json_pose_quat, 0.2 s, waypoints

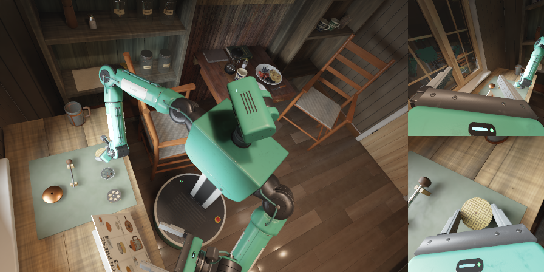R 330 -547 37, 19 -58 -79, -95 -30 -1, 73. L 490 47 615, 40 -91 -7, -85 -34 -40, 110. Base. Camera 565 76 1311, -52 -22 -83, -67 70 24
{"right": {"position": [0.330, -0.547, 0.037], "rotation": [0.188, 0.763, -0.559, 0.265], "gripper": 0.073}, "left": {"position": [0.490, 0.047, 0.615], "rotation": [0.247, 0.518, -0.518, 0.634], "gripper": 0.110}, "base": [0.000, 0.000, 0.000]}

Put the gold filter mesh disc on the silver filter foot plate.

{"right": {"position": [0.333, -0.528, 0.070], "rotation": [0.188, 0.762, -0.559, 0.266], "gripper": 0.069}, "left": {"rotation": [0.247, 0.517, -0.518, 0.635]}, "base": [0.000, -0.001, 0.000]}
